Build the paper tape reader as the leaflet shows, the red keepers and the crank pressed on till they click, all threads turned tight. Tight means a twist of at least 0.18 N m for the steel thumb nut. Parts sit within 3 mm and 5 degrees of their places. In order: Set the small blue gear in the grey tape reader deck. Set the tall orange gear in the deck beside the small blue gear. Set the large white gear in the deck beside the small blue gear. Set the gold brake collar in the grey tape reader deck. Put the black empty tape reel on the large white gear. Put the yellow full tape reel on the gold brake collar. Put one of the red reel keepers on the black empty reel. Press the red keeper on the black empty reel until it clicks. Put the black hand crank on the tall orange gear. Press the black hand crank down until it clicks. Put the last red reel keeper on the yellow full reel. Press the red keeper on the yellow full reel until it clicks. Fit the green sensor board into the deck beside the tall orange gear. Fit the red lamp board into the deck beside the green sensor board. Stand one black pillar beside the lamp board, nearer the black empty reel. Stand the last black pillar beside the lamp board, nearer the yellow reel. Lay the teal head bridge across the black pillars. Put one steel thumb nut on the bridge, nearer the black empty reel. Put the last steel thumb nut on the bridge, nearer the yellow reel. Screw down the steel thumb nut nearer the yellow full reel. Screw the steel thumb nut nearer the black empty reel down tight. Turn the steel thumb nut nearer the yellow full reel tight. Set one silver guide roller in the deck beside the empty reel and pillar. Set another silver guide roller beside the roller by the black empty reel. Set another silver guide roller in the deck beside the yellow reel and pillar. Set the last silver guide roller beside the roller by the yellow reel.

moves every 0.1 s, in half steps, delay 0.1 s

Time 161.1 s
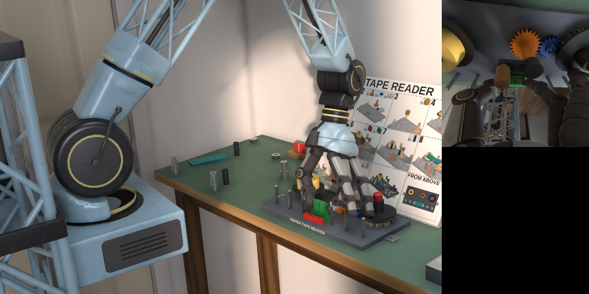C518 R544640563475593474563495422040t500467675i530608669m500530678r470609669e511483532

hold
Rt500498500
Rt500497500m500501500
hold
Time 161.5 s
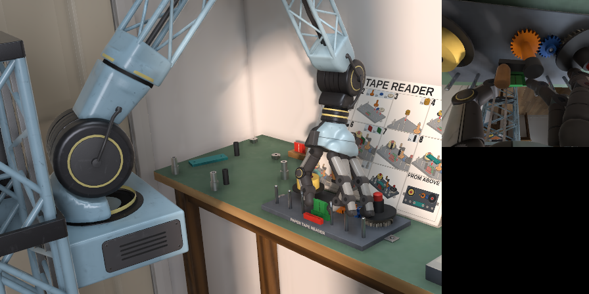C518 R544640563475593474563495422042t500467675i530608669m500532678r470609669e511483532

R500500502t500495501m500502500
R502500501t500494501
hold
Rt500494501
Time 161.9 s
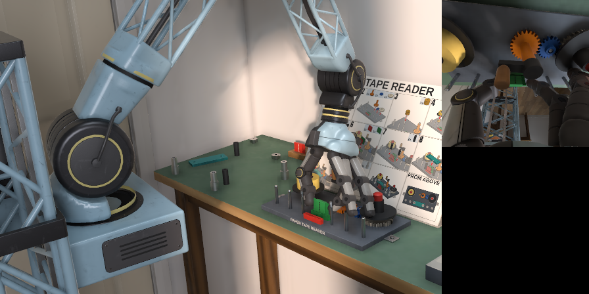C518 R545640563475593474563495422046t500465675i530608669m500534678r470609669e511483532

hold
hold
R504470509t500495500
R509440520503500497500t500494500
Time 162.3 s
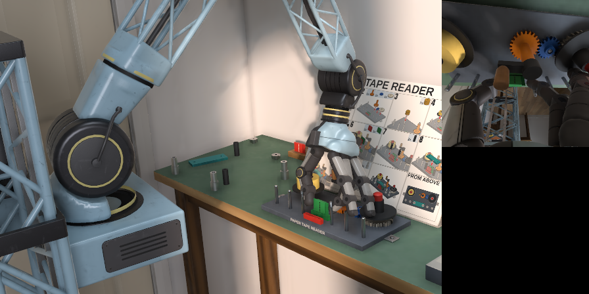C518 R545640563475593474563495422047t500463675i530608669m500534678r470609669e511483532

R503418545513500486500t500496500i500503498m500503500r500503498e442450475
R491418564521500478500t500500501i500510494r500509494e423440472
R480426583524500473500t500502500i500512492m500503500r500512491e413442481
R472440594526502471500i500511492r500511491e415452490
